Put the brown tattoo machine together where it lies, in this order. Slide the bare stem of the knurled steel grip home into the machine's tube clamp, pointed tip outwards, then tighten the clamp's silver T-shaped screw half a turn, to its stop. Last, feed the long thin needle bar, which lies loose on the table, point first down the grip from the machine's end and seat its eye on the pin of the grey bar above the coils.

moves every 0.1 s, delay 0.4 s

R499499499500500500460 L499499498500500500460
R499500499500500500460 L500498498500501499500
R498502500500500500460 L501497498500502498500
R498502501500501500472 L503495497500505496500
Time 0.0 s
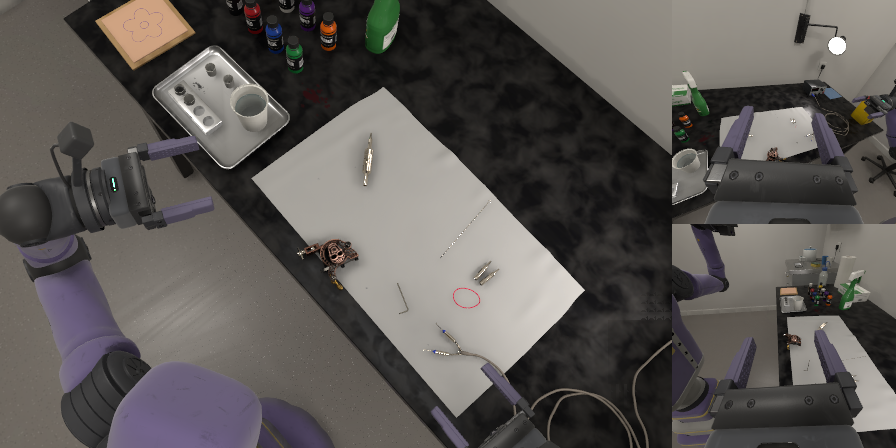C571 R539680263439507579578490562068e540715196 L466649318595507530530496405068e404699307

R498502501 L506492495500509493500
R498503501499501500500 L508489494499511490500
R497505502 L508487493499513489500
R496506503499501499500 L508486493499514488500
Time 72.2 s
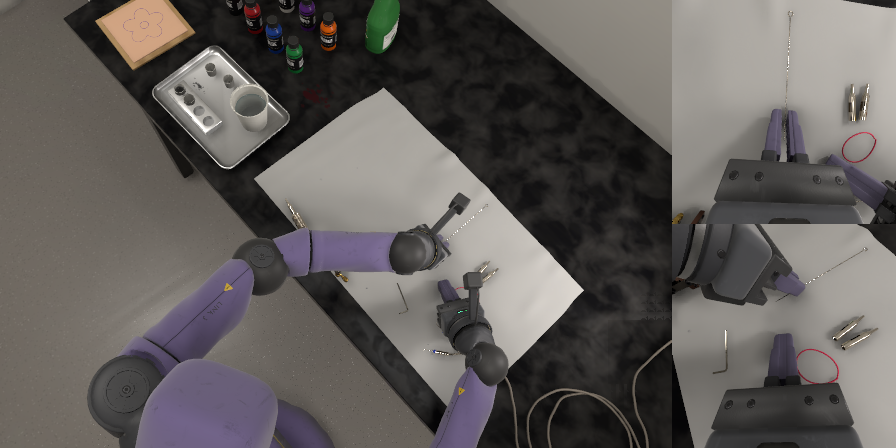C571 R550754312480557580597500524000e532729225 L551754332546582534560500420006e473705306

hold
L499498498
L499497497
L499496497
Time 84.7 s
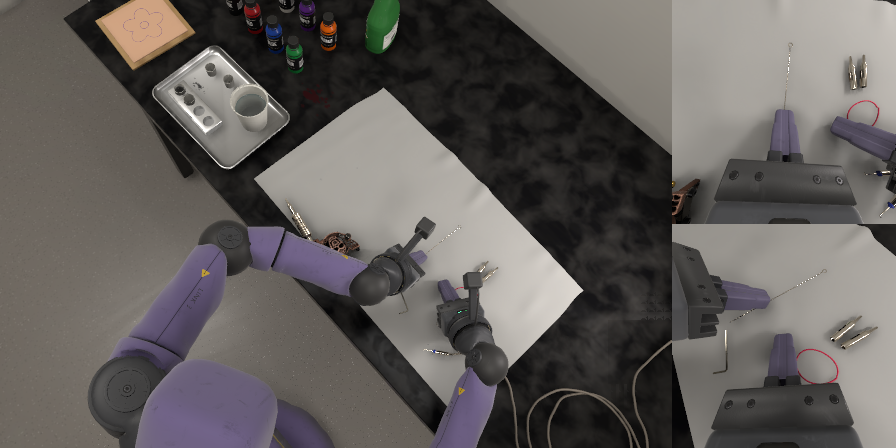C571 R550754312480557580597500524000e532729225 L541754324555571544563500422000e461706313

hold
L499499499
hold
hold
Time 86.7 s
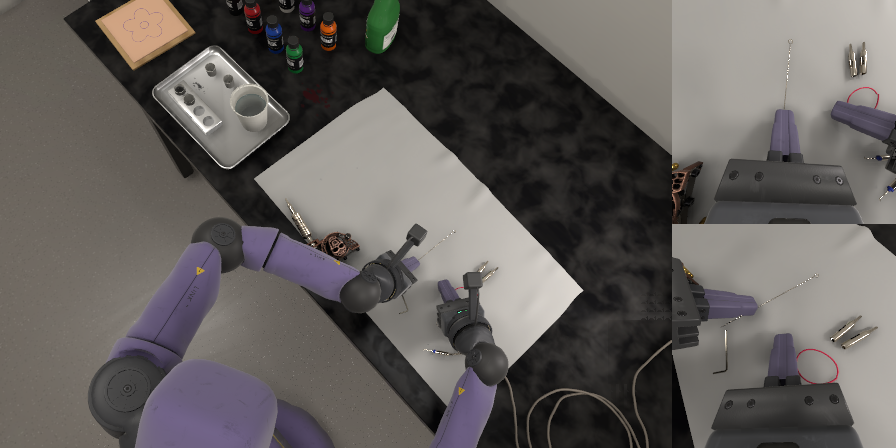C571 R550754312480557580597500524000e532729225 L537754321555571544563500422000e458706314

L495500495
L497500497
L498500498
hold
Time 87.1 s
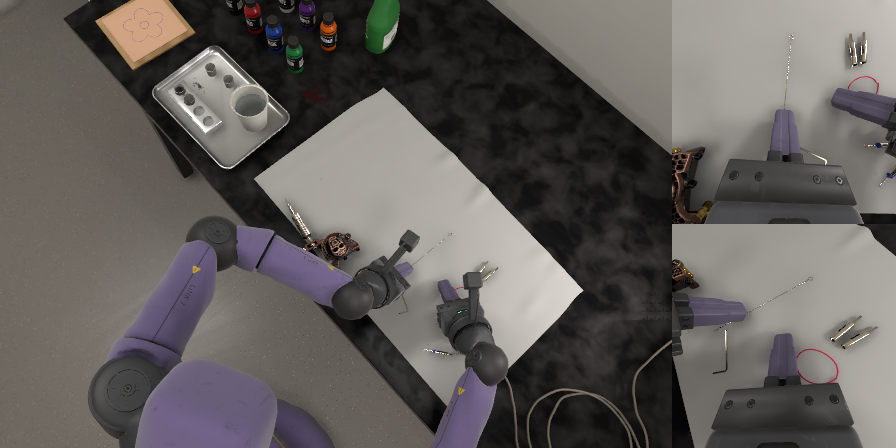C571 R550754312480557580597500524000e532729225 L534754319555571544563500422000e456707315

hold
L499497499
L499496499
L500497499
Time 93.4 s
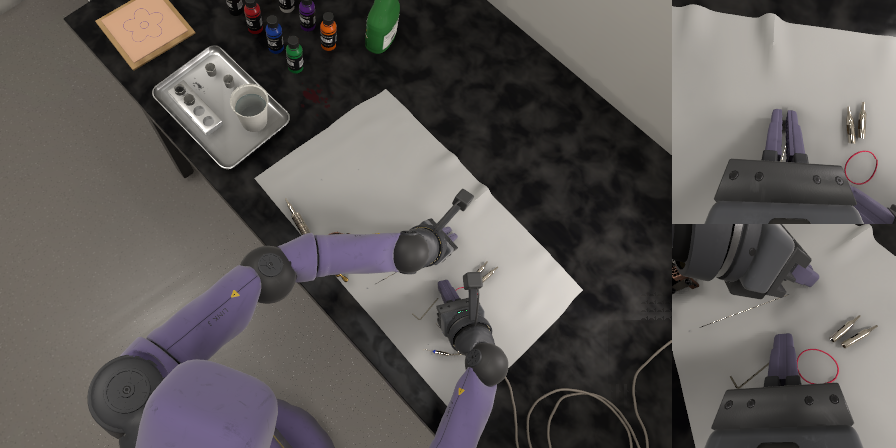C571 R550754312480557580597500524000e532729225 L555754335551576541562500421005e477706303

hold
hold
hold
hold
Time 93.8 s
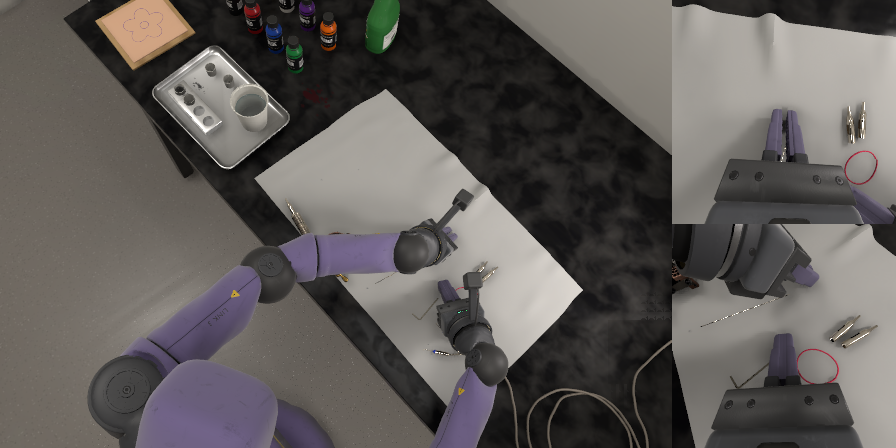C571 R550754312480557580597500524000e532729225 L555754335551576541562500421005e477706303

hold
hold
hold
hold
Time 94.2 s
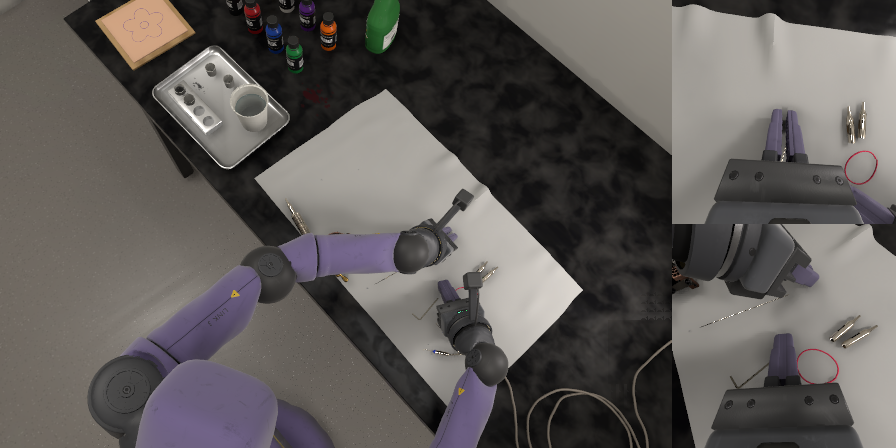C571 R550754312480557580597500524000e532729225 L555754335551576541562500421005e477706303

hold
hold
hold
hold
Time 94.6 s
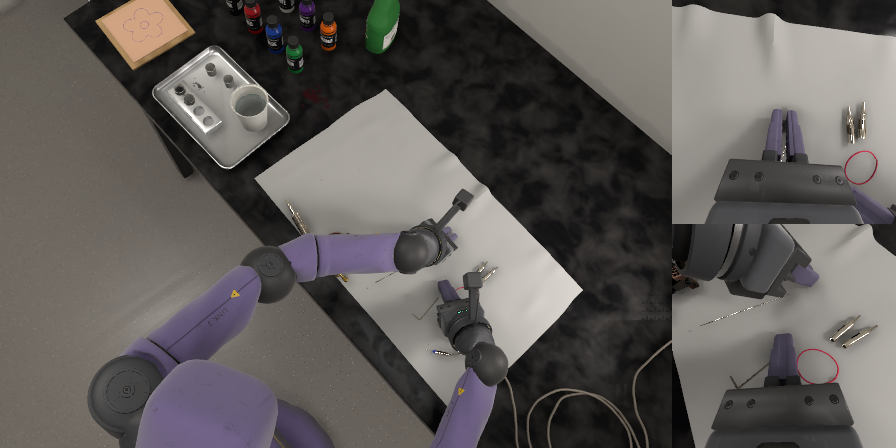C571 R550754312480557580597500524000e532729225 L555754335551576541562500421005e477706303

hold
hold
L497499499
L497498499
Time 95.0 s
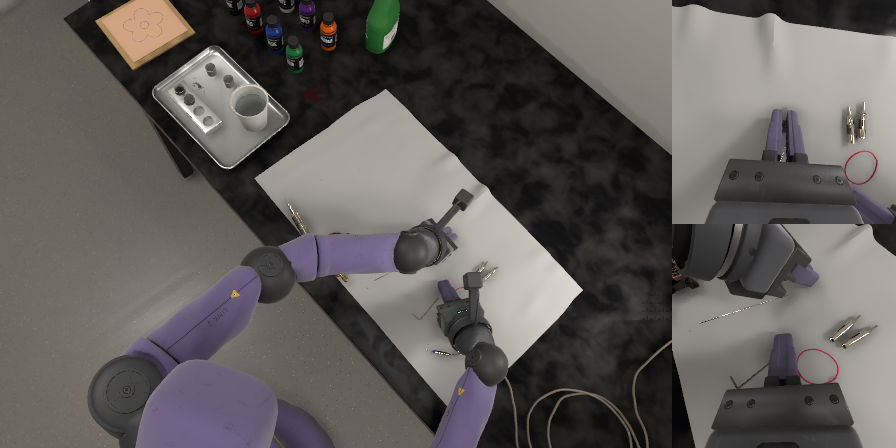C571 R550754312480557580597500524000e532729225 L555754335551576541562500421005e477706303

L498497498
L498496498
L498495498
L498495499
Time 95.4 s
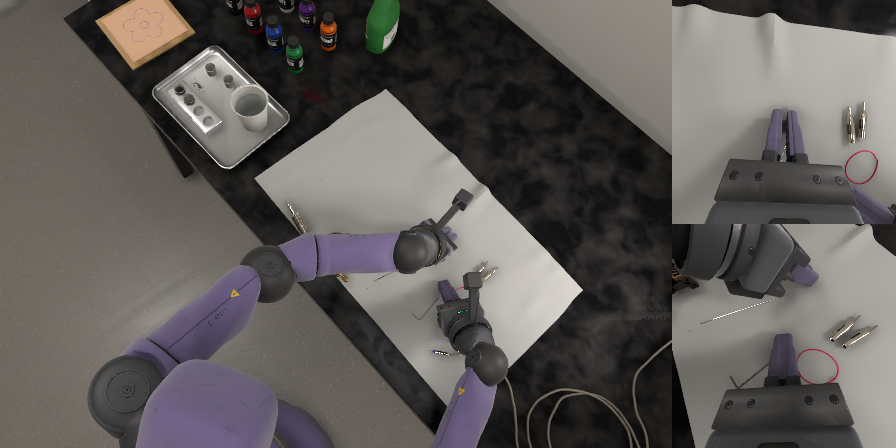C571 R550754312480557580597500524000e532729225 L555754335551576541562500421005e477706303

L498495499
L498496498
hold
hold
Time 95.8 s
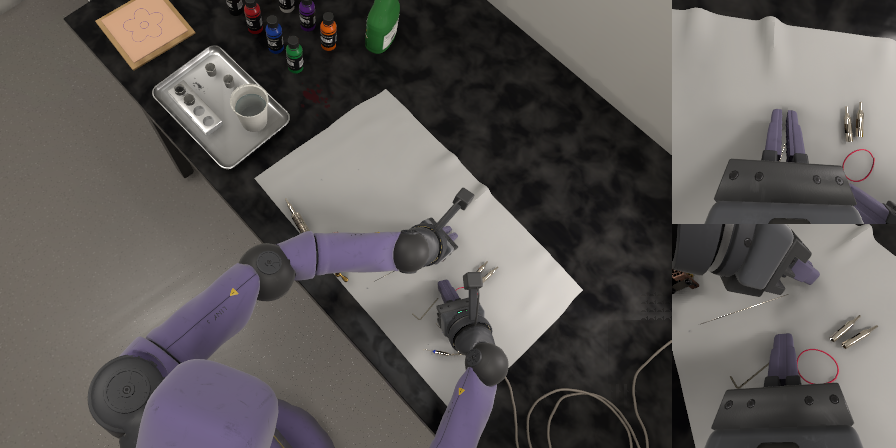C571 R550754312480557580597500524000e532729225 L555753335551576541562501421005e476705304

hold
hold
L495499496500502500495
L492499494499504501500
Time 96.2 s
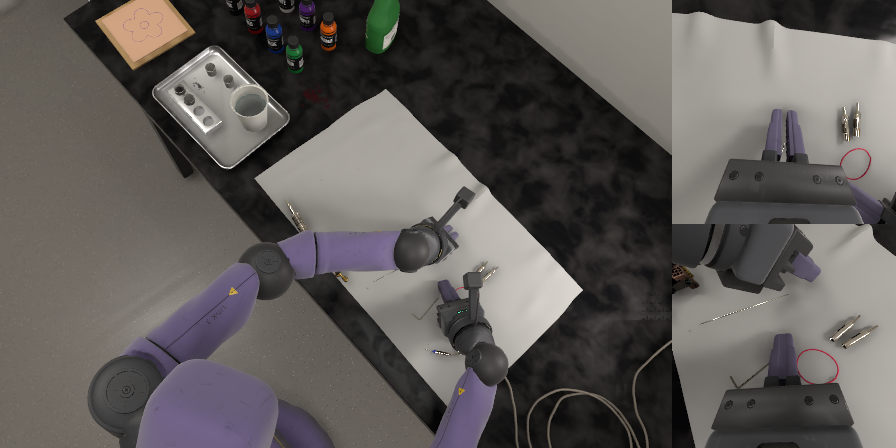C571 R550754312480557580597500524000e532729225 L555752335551576541562500421005e476704304

L488499491499506502500
L484499486499508502500e484496513
L483500485498509501500e483495512
L485500487498508501500e486498509
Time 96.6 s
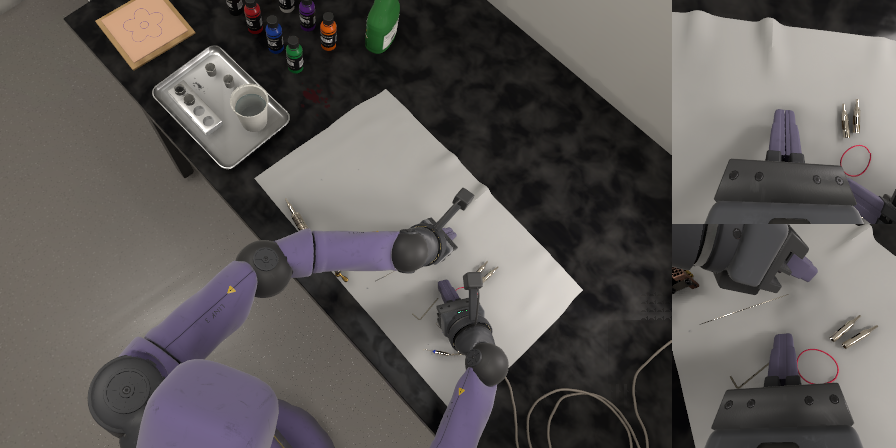C571 R550754312480557580597500524000e532729225 L554752334552576539559500420000e474704306

L487501490499506502500
L490502492499504501500
L493502495
L495502497
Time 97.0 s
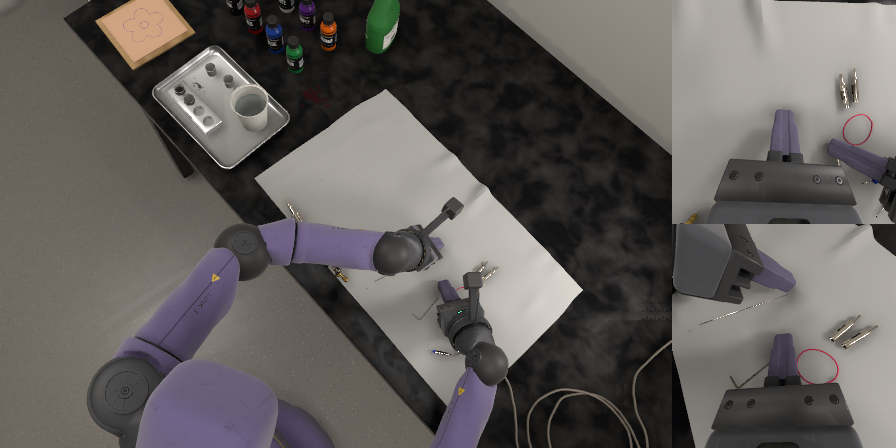C571 R550754312480557580597500524000e532729225 L547752329555578531549500413000e466702311

hold
hold
hold
L499501498500500501500
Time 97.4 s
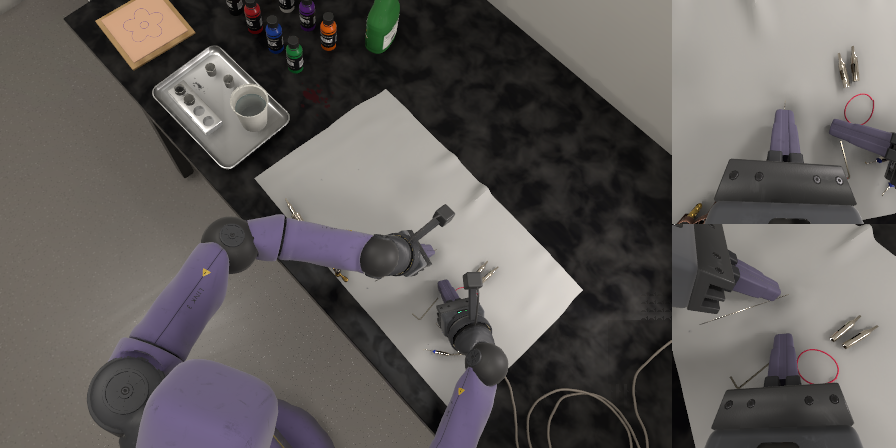C571 R550754312480557580597500524000e532729225 L544753327555579528546500411000e463703313

L499502498
L499502498
hold
L499501499
L498501499
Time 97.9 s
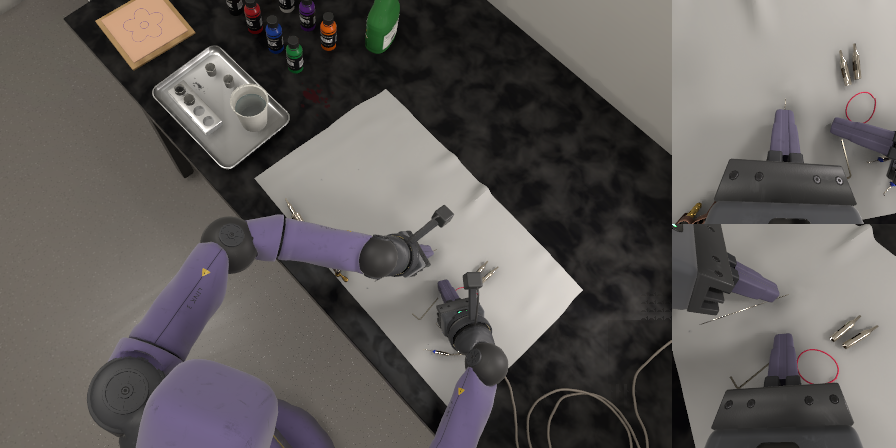C571 R550754312480557580597500524000e532729225 L544754326554579528546500411000e463703313

L497500498
L497500498
L496500498
L494500497
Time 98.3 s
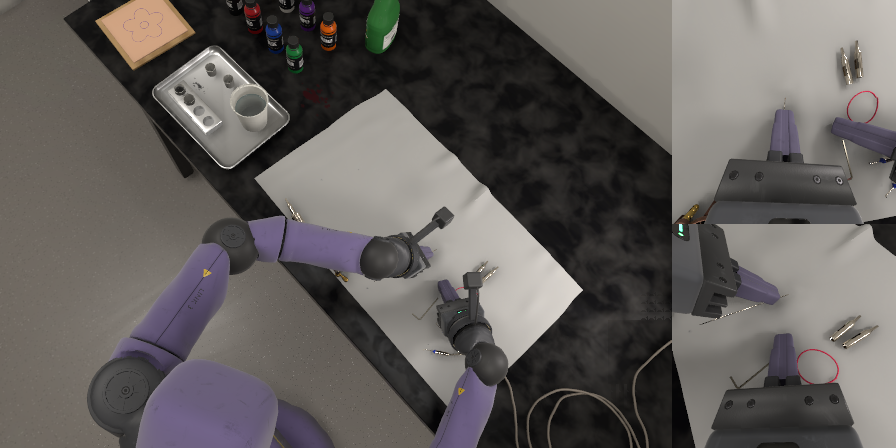C571 R550754312480557580597500524000e532729225 L544754326554579528546500411000e463703313

L493500495
L493500495
L492500496
L492499496
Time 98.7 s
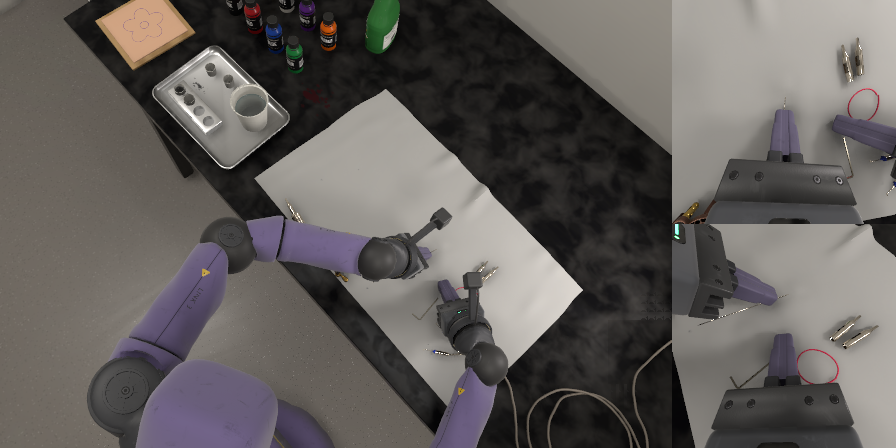C571 R550754312480557580597500524000e532729225 L543754326554579528546500411000e462703314

L492500495
L493500495
L492500496
L492500496
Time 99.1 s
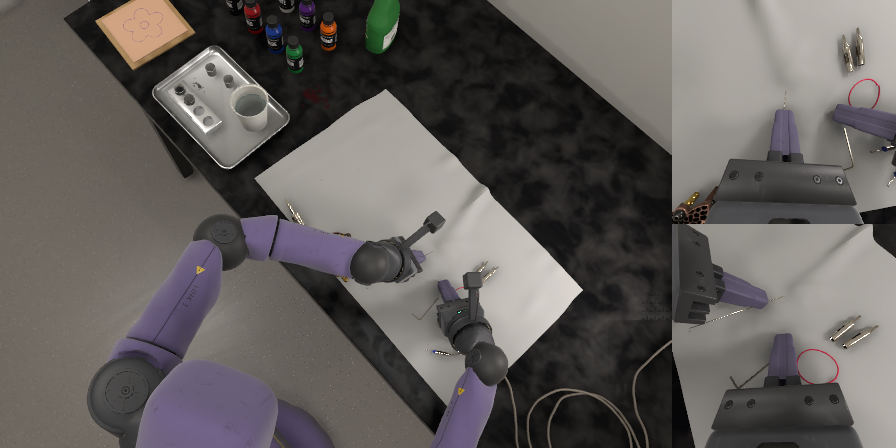C571 R550754312480557580597500524000e532729225 L540754324554579528546500411000e459703315

L494500496
L495500497
hold
hold
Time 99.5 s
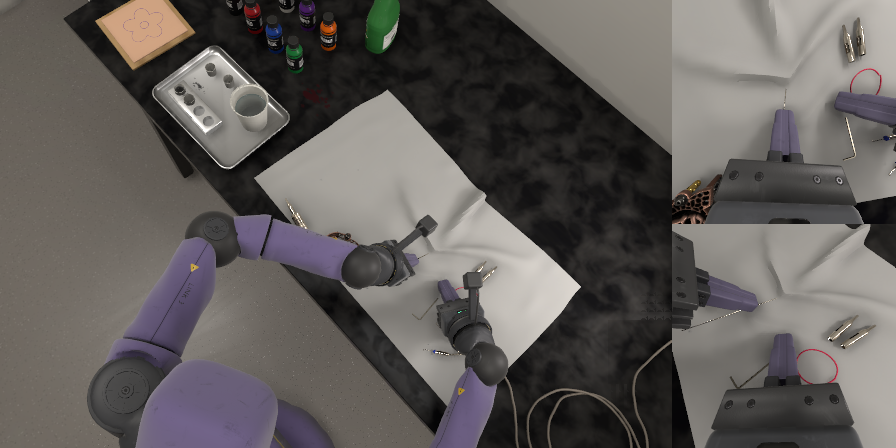C571 R550754312480557580597500524000e532729225 L537754323555579528546500411000e456703316

hold
hold
hold
hold
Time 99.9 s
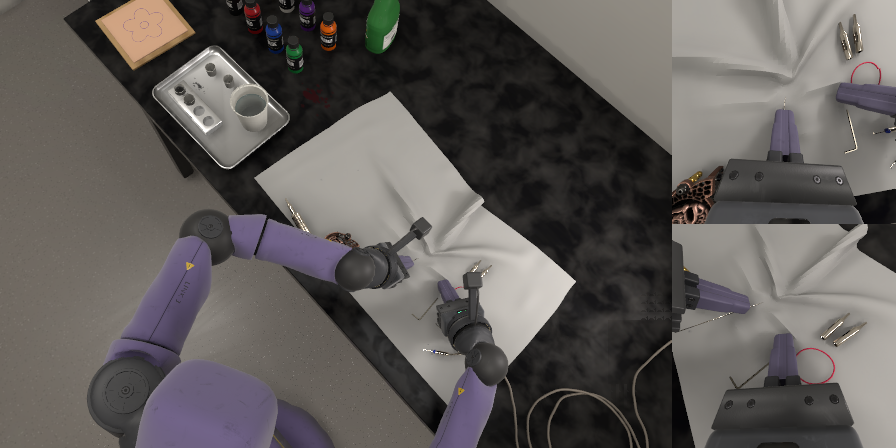C571 R550754312480557580597500524000e532729225 L535754322554579528546500411000e455703316

hold
R498496499
R498490499499501500500
R498485502500502500500 L499499498
R498484507501504500500
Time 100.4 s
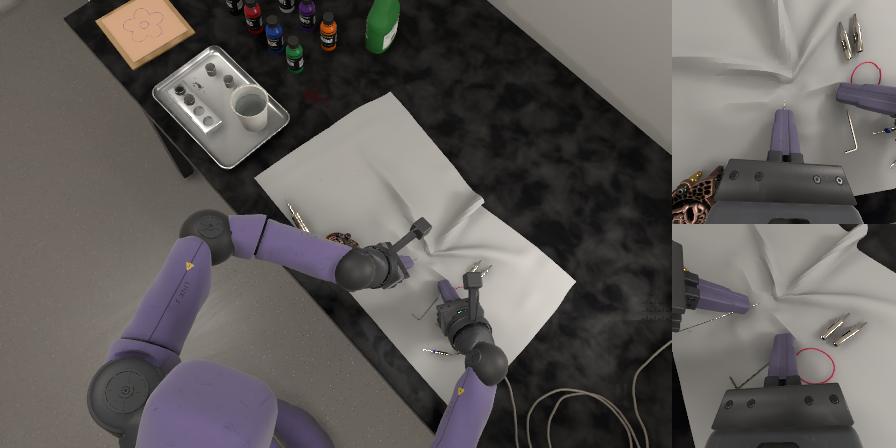C571 R550754312480557580597500524000e532729225 L535754322554579528546500411000e455703316

R497489517501507500500
R496495525501511500500
R495497528502513500500
R495498526502512500500
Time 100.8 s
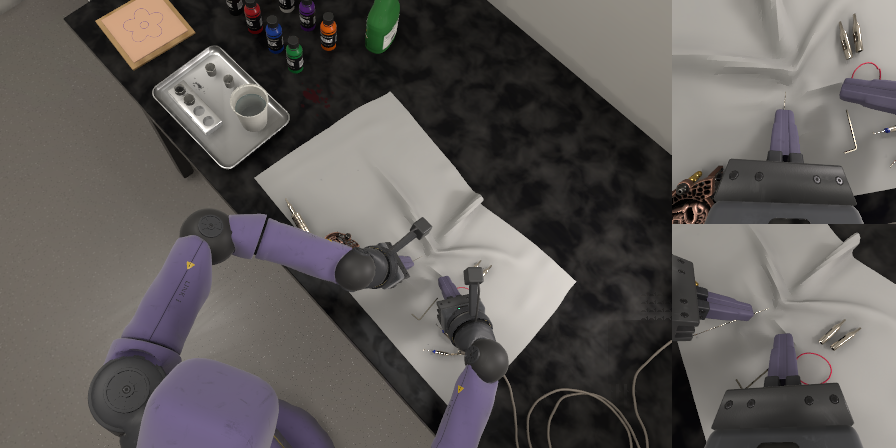C571 R549748316484557581598500520000e533728226 L535754322554579528546500411000e455703316

R497502519502509500500
R498506511501506499500
R498507504501504499500
R499507499
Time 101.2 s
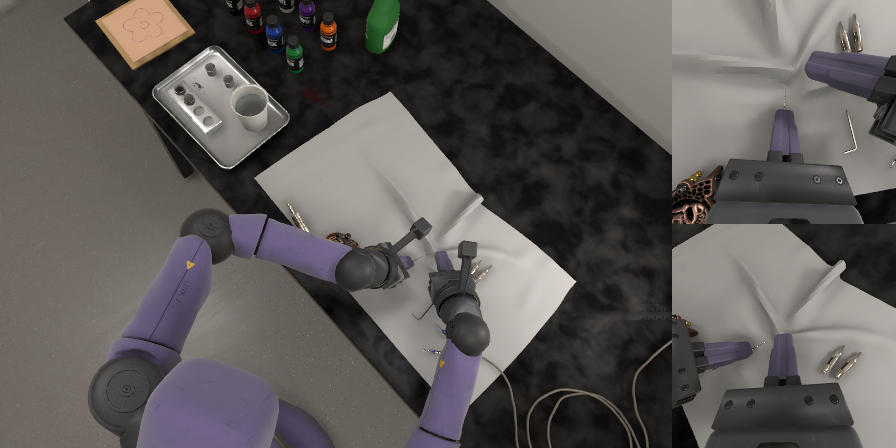C571 R548748328498555583600500503000e528724235 L535754322554579528546500411000e455703316

R499507498
R498506497
R498505497
R499504497
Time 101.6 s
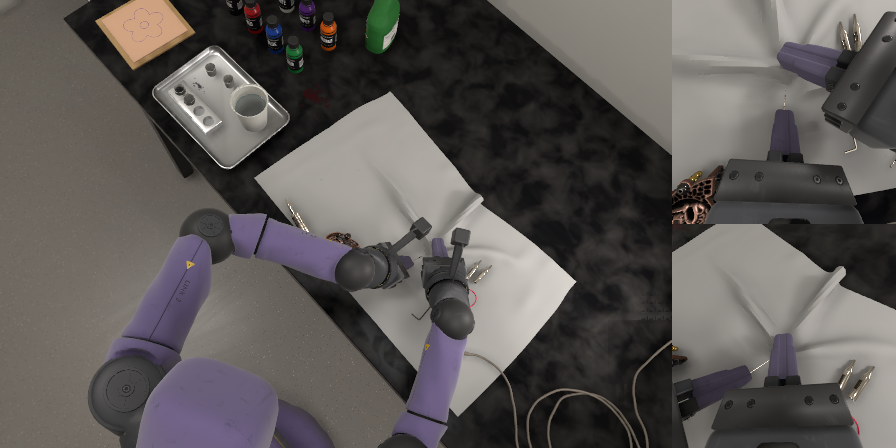C571 R548752331502554584600499498000e525724238 L535754322554579528546500411000e455703316

R499502497
hold
R499502496499500501500
hold
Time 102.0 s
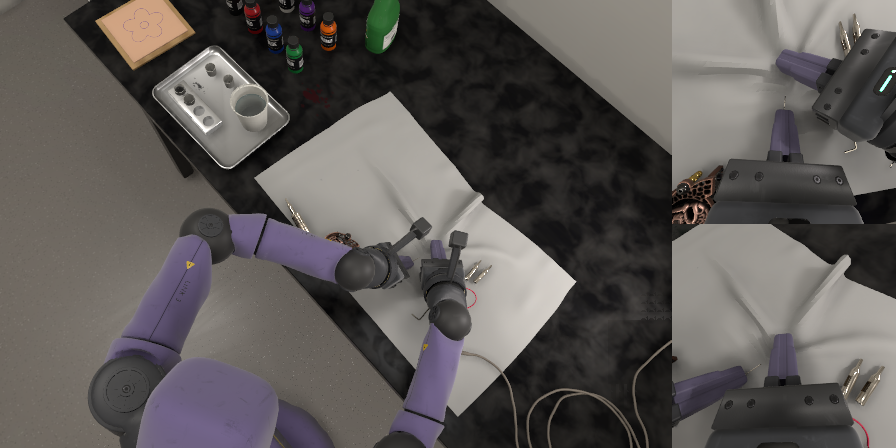C571 R548754331502554584600499498000e524724239 L535754322554579528546500411000e455703316

hold
hold
hold
hold
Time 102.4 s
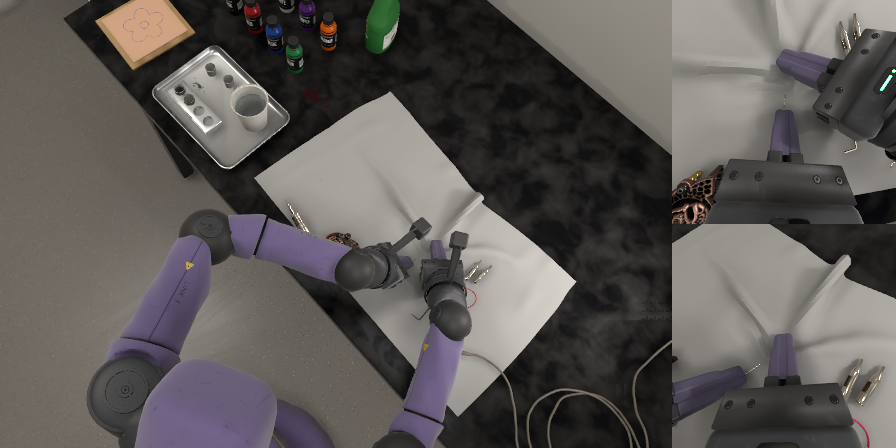C571 R548754331502554584600500498000e524723239 L535754322554579528546500411000e455703316

hold
hold
hold
L499500499
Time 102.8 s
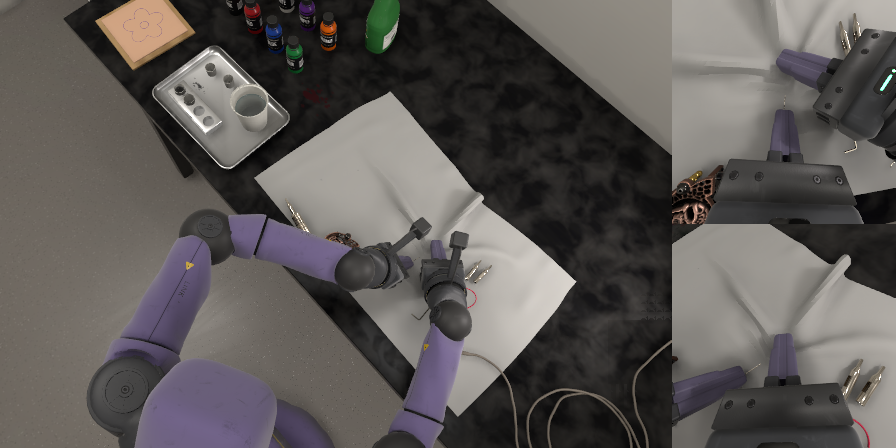C571 R548754331502554584600500498000e524723239 L535754322554579528546500411000e455703316

L498500498
L497500497
L497500497
L496500497
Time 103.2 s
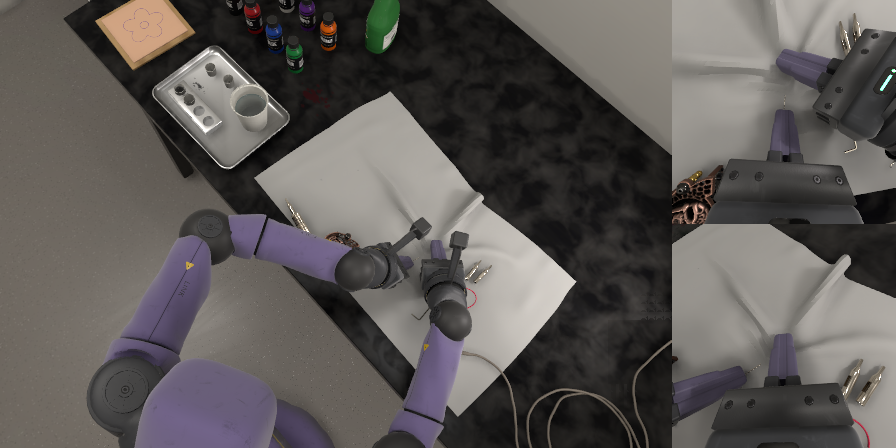C571 R548754331502554584600500498000e524723239 L535754322554579528546500411000e455703316

L495500497
L495500497
L496500497
L496500496
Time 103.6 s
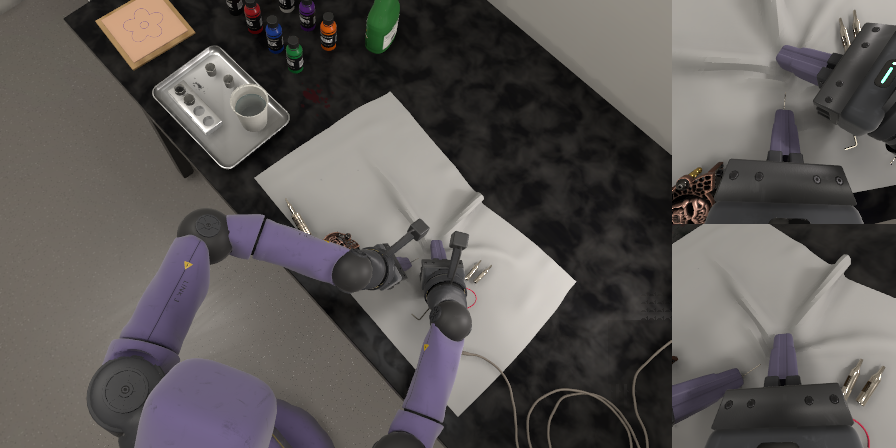C571 R548754331502554584600500498000e524723239 L534754321555579528546500411000e454703316

L496500496
L496500497
L496500497
L496500497
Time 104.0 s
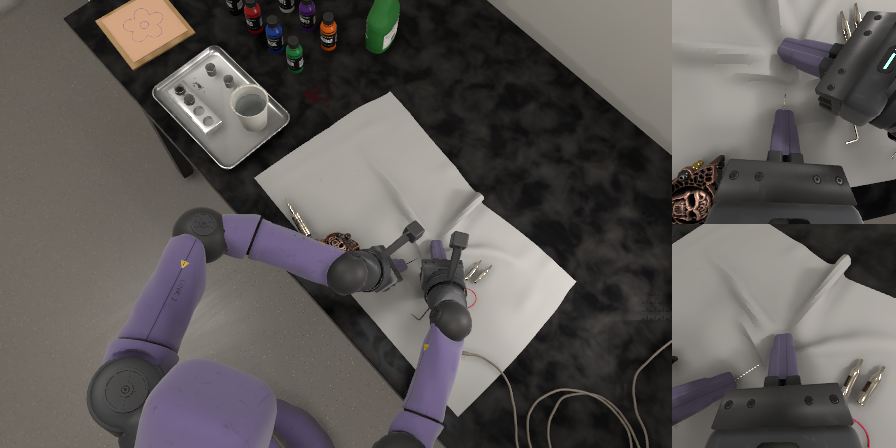C571 R548754331502554584600500498000e524723239 L532754320554579528546500411000e453703317

hold
hold
hold
hold
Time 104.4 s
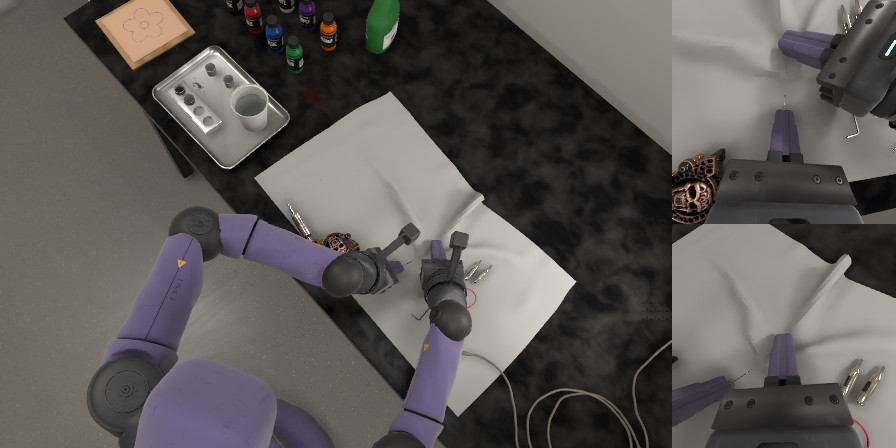C571 R548754331502554584600500498000e524723239 L530754319555579528546500411000e451703317

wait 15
L499500498
L498500498
L497500497
L496500497
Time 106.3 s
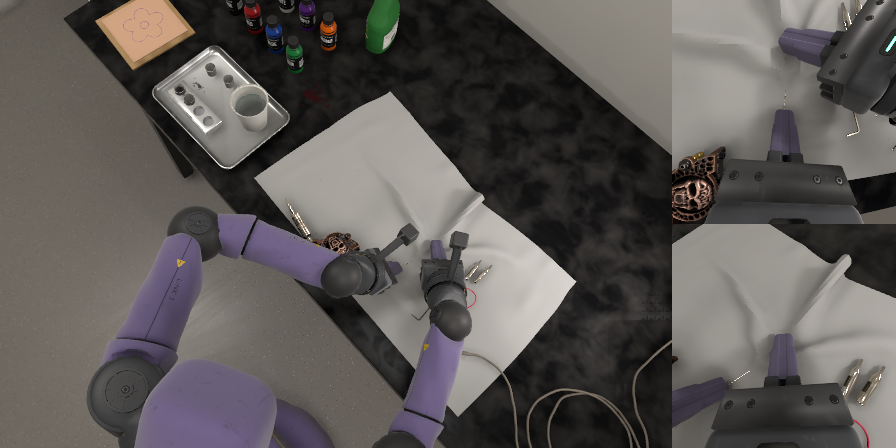C571 R548754331502554584600500498000e524723239 L530754319554579528546500411000e451703317

L496500497
L496500496
L496500496
L496500497
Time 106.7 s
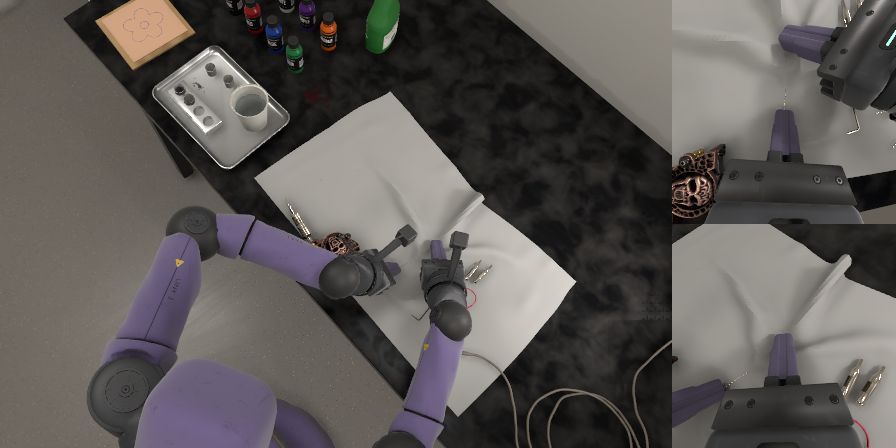C571 R548754331502554584600500498000e524723239 L529754319554579528546500411000e450703318

L495500497
L495500496
L496500496
L497500497
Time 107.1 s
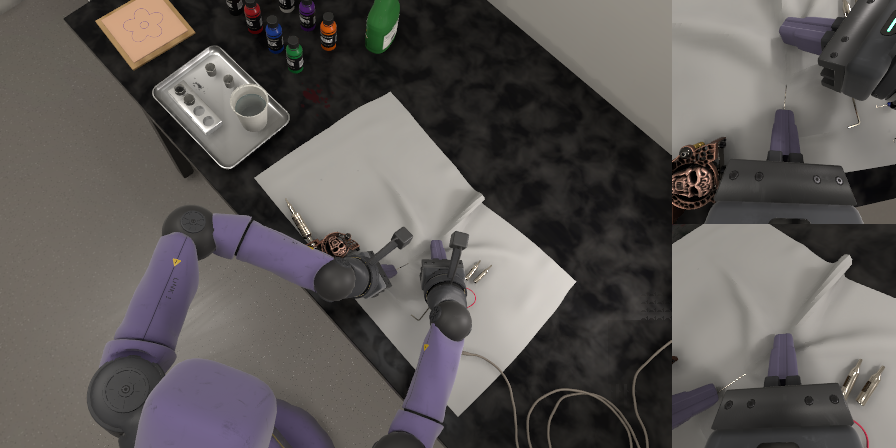C571 R548754331502554584600500498000e524723239 L527754318554579528546500411000e449703318

L498500498
hold
hold
hold
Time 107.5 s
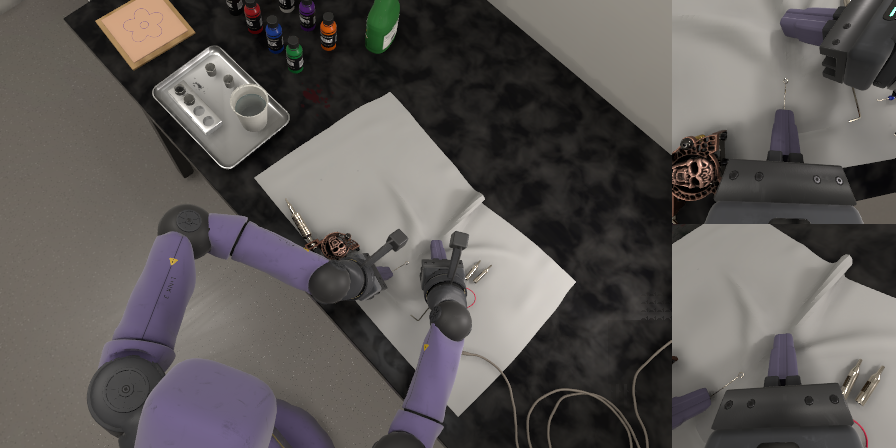C571 R548754331502554584600500498000e524723239 L526754317554579528546500411000e447703318

hold
hold
hold
hold
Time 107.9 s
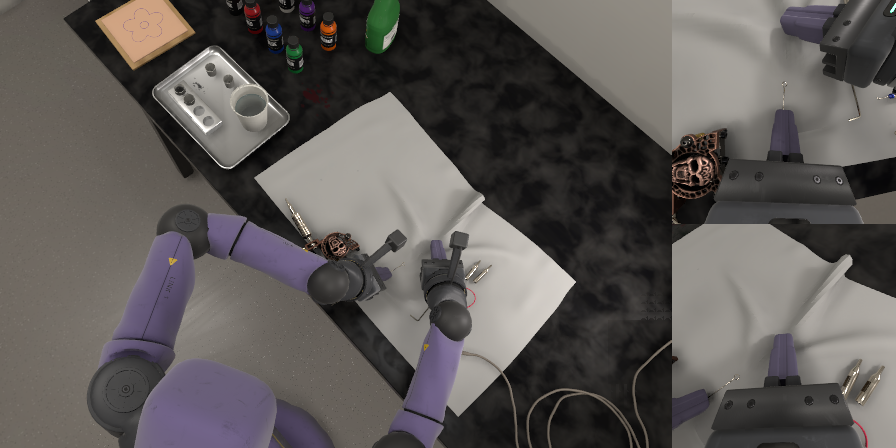C571 R548754331502554584600500498000e524723239 L525754317554579528546500411000e447703318

hold
hold
hold
L499498499
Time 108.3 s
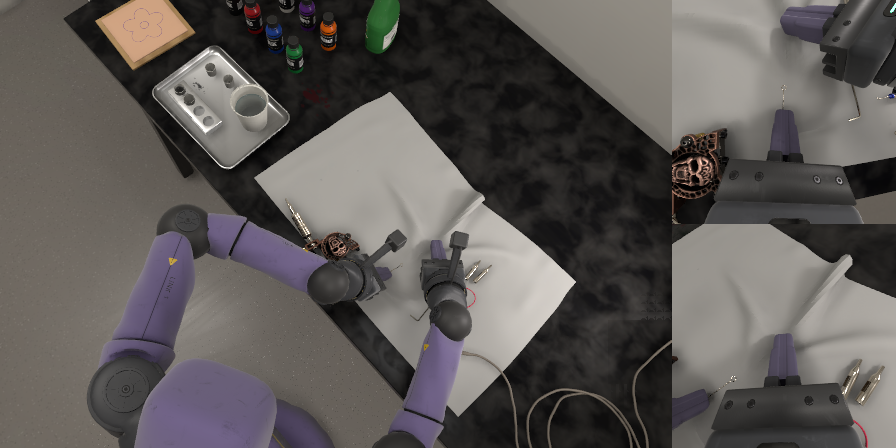C571 R548754331502554584600500498000e524723239 L525754317554579528546500411000e447703318

L499497499
L500497499501497500500
L499498499501494500500
L499499499500496500500
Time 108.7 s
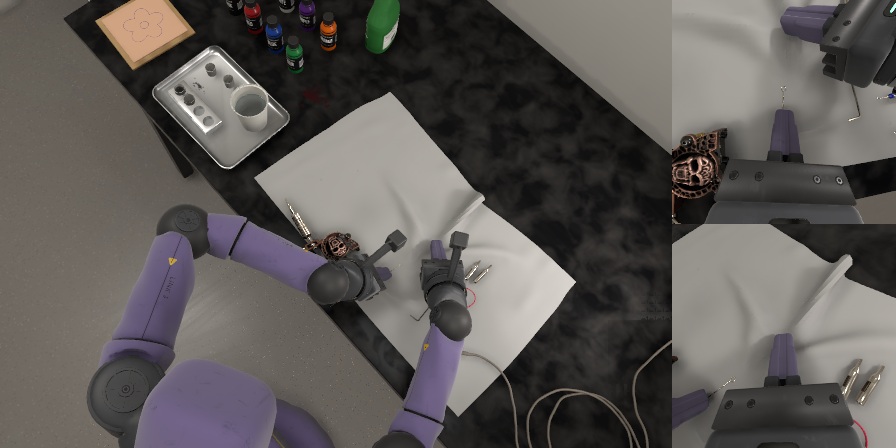C571 R548754331502554584600500498000e524723239 L525754317554579528546500411000e447703318

hold
hold
hold
hold
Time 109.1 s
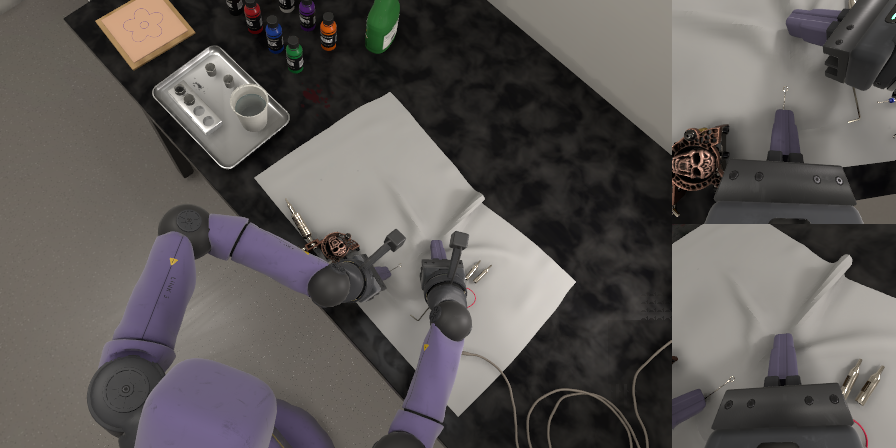C571 R548754331502554584600500498000e524723239 L525754317553579531551500414000e448703318

L501500498
hold
L500499499
hold
L500499499
hold
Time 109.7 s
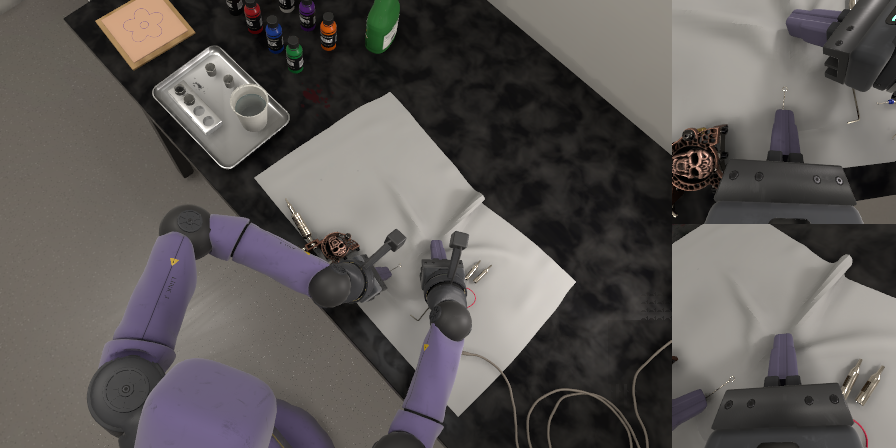C571 R548754331502554584600500498000e524723239 L525754317553579531551500414000e448703318

L499500499
hold
L499501499
L499501499
L498500498
L497500497
L496500496
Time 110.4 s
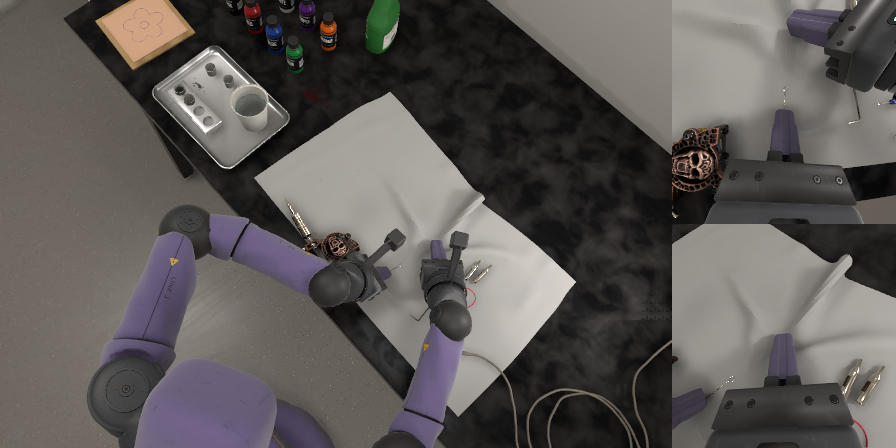C571 R548754331502554584600500498000e524723239 L525754317553579531551500414000e448704318

L494499496
L494499496
L494500495
L494500495
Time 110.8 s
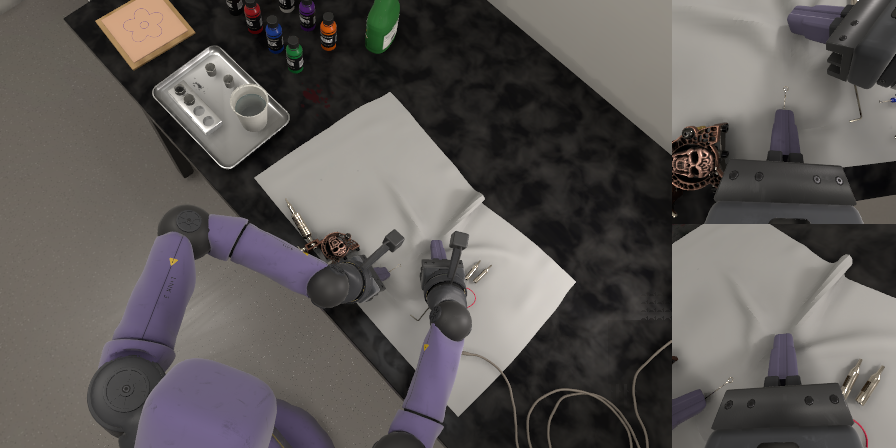C571 R548754331502554584600500498000e524723239 L524754316553579531551500414000e447704318

L494500495
L496500496
L497499497
L498499498
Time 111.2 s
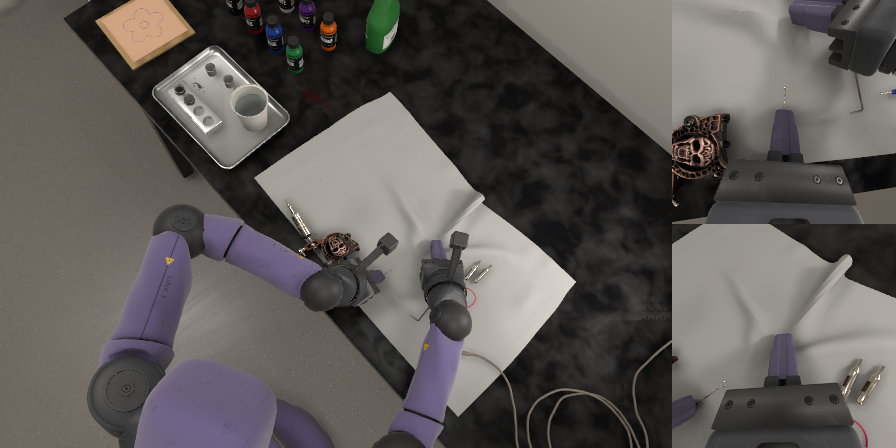C571 R548754331502554584600500498000e524723239 L521754315553579531551500414000e445704318

hold
L500497499
L500496499
L500495498
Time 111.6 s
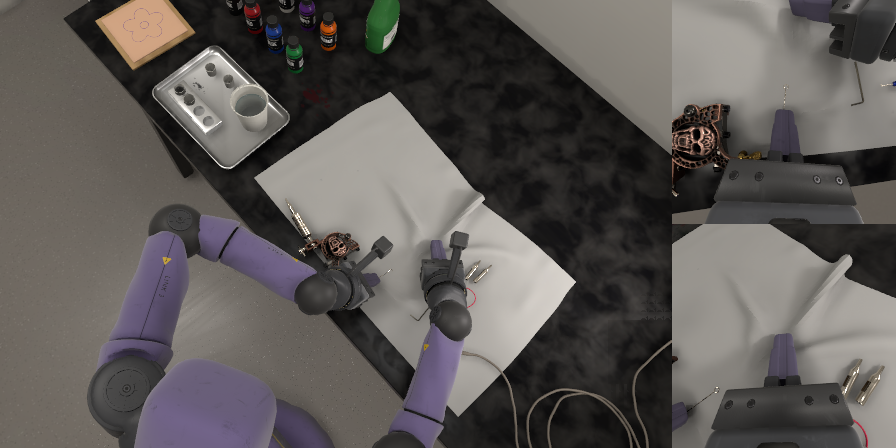C571 R548754331502554584600500498000e524723239 L520754314553579531551500414000e444704318

L500495498500500499500
hold
hold
hold
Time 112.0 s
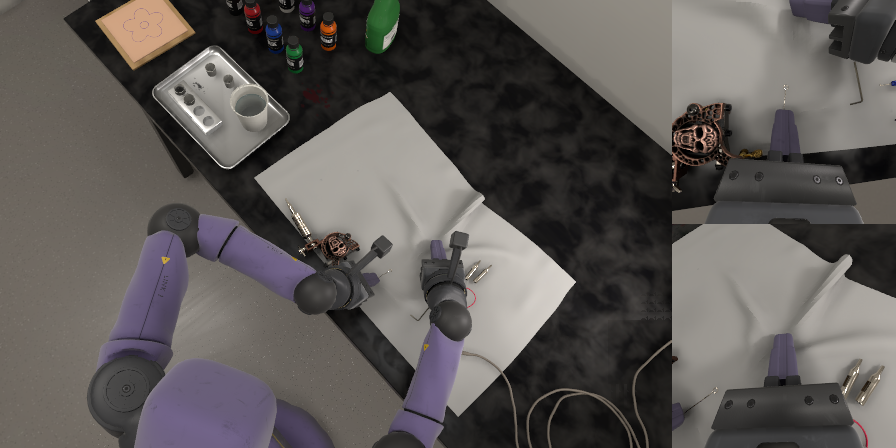C571 R548754331502554584600500498000e524723239 L520753314553579531551500414000e444703319

R499497497 L500499499500500500514
R498491496 L499499499500500500510
R497481494500498500500
R495475490501496500500e505501494
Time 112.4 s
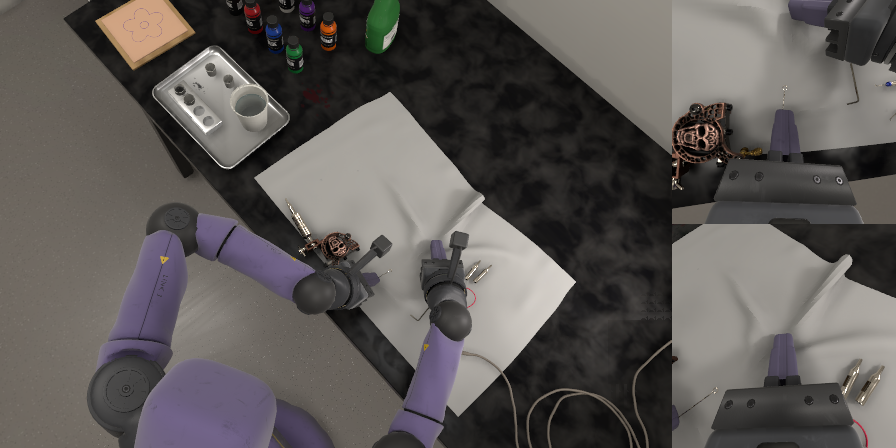C571 R548754331502554584600500498000e524723239 L520753314553579531551500414000e443703319

R491481482501492500500 L500499499500500502500
R487490475502487500500 L501499499499500504500
R485494471503484501500 L503500500497500506500
R484496469503483501500 L504500501495499509500
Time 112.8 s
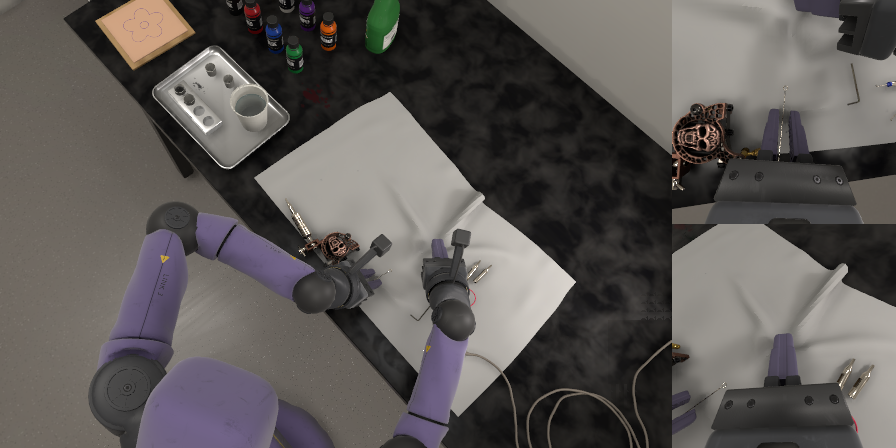C571 R547747329499554584600500501000e526724236 L520752314553579531551499414010e443703319

R484497468502482501500 L505500502493499511500
R485497469502482501500 L505499502492500513500
R486497472502484501500 L505499503492500514500
R488497475502487501500 L505499503492500514500
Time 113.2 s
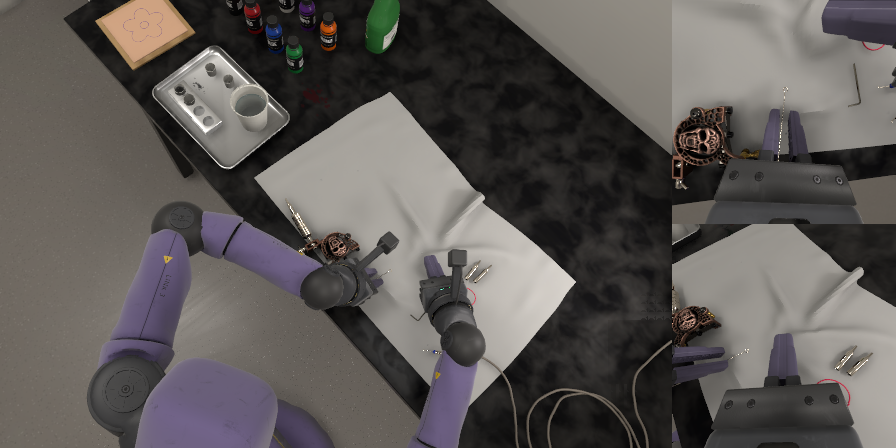C571 R541744318481551584597499522000e530730226 L521753315545585527551501414010e447701318

R490498479502489501500 L505498502492500514500
R492498484501491501500 L505498502492500514500
R494498489501494501500 L505499502493500512500
R496499493501496501500 L504499501494500510500
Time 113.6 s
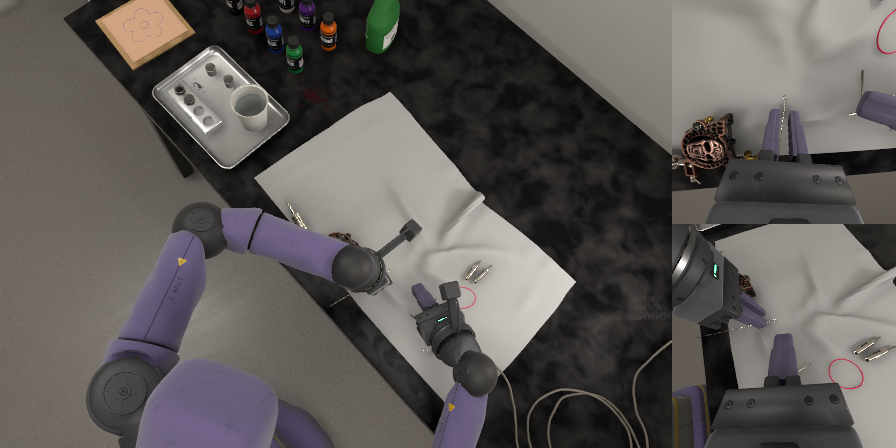C571 R535743305461548578589499546000e532733217 L524753317523596514551500414010e456698316

L502498501496499508500
L501498500497499506500
L500499500498500504500
L500499499499499502500
